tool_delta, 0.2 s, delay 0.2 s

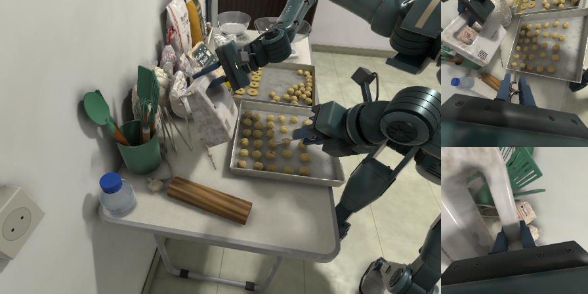R -48 380 596, -89 46 -2, -44 -83 33, 23. L 177 371 381, -38 74 56, 86 50 -7, 18. Camera 1323, 1 73 69, 100 -1 0

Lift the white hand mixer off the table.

R491499478520480521477 L499503502504520483482
